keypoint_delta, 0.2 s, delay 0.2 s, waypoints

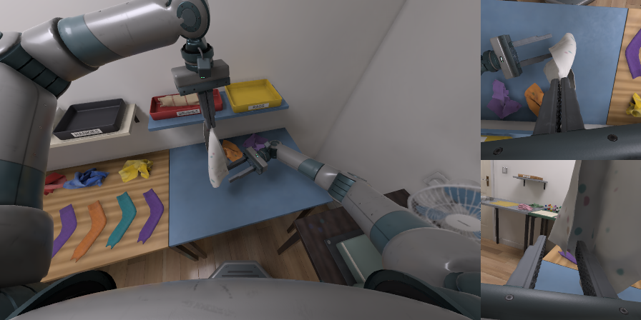R -53 581 374, -84 3 -54, -54 0 84, 46. L -94 325 400, 0 100 -1, -90 -1 -45, 3. Base. Head 0 52. Camera 807, 0 79 62, 100 0 0

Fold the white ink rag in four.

R498498501488501520513501480 L500501500496499499504499503 B500500500 E500500
